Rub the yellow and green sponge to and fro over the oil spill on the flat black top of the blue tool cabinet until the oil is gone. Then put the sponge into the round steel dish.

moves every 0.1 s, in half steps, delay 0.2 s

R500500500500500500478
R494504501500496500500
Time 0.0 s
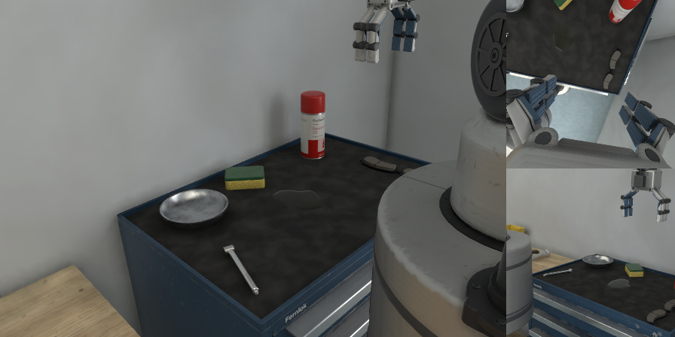C525 R565539477500600500573500568120e567443402

R484510503501490502500
R466522506502484504500
R446534510502480504500
R429546513502480504500
R416554517502478504500
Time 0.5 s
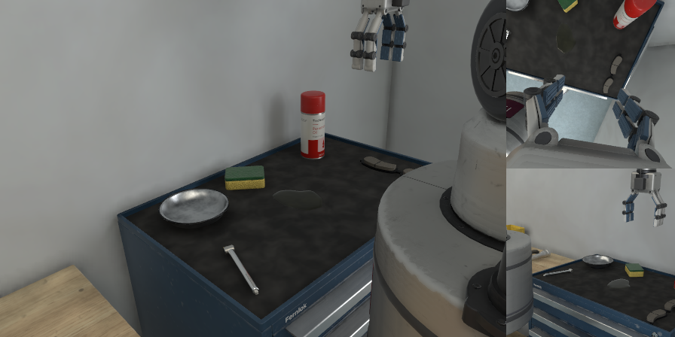C525 R559543478498600501566501575098e564445404

R409560517502478506500
R408560518502478506500
R408560518502476506500
R408560518502476506500
R409560517503476507500
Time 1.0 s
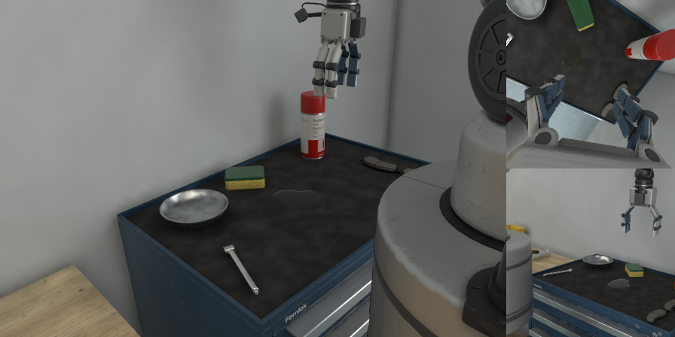C525 R539556482495600501552502585098e557451410

R409562517503474507500
R409562517502474506500
R412562518502476506500
R414564518502476506500
R414568518503476507500
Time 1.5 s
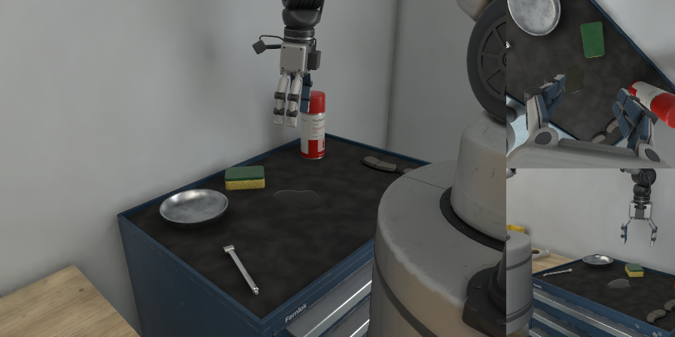C525 R514573487490599501530502595098e543467420

R418568516505476507500
R428564514504478505500
R439556511502478506500
R454548509502480506500
R469536509502480506500
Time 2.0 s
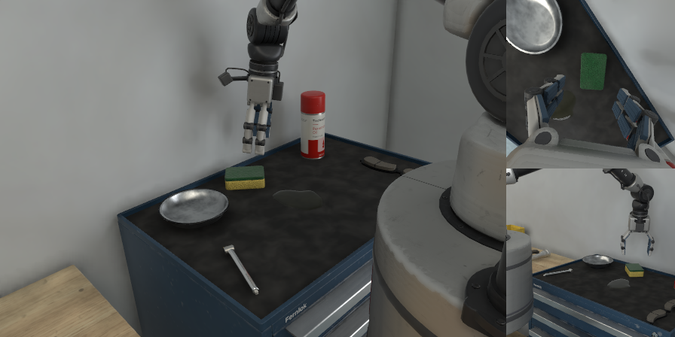C525 R494590491486599500510501600098e533486425

R479524507502482506500
R488514503502488504500
R496506500501494502500
hold
hold
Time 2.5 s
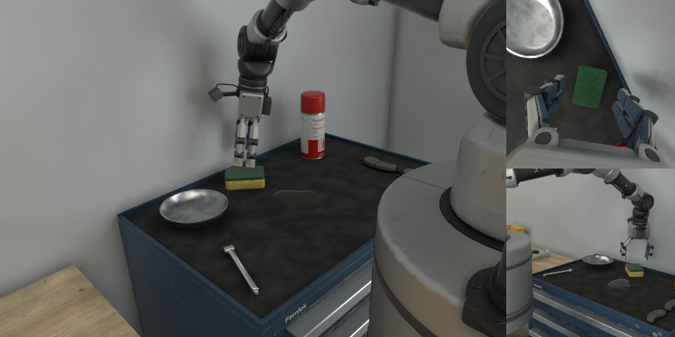C525 R489596492483599499497500600098e531493427

hold
R500508500500500500488
R500518500
R500532500
R501542502
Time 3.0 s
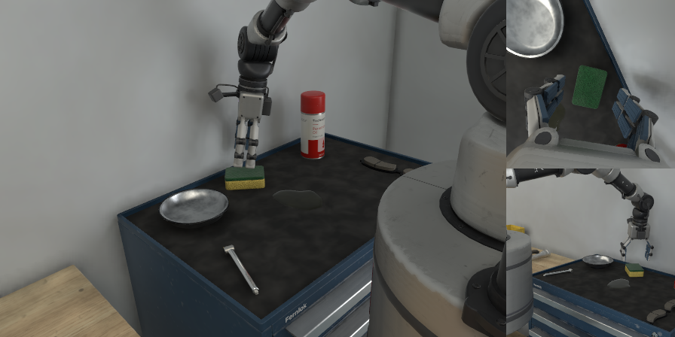C525 R489597492483598499496500600095e531494427

R501544502
R501536502
R500524500
R502516499
R500506500
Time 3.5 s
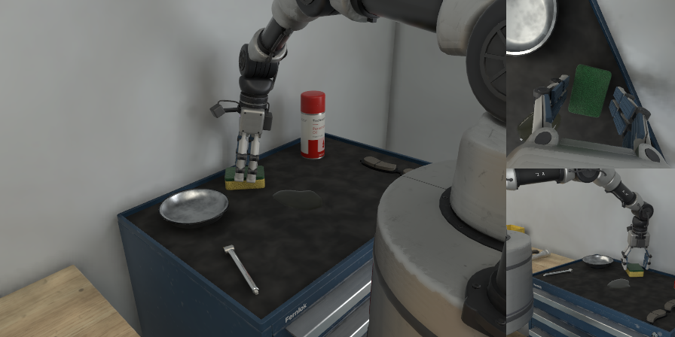C525 R490606492483598499496500600086e531501428

hold
hold
R500500500500500500460
R500500500500500500460
R500500500500500500460
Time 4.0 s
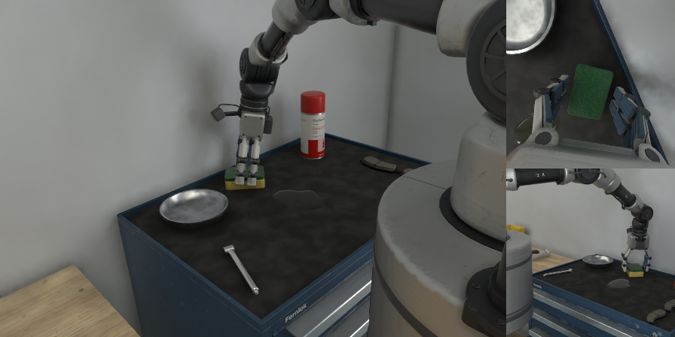C525 R490607492483598499496500600086e531502428

R500500500500500500461
hold
hold
hold
hold
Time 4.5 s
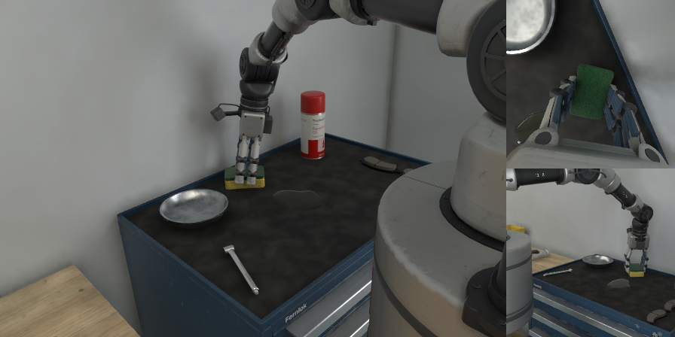C525 R490607492483598499496500600053e531502428

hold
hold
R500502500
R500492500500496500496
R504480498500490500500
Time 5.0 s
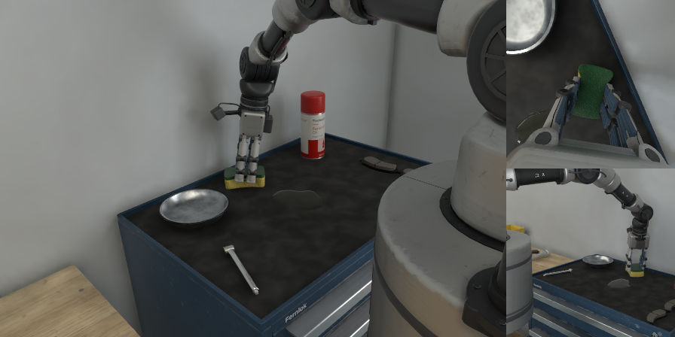C525 R490607492483598499496500600046e531502428

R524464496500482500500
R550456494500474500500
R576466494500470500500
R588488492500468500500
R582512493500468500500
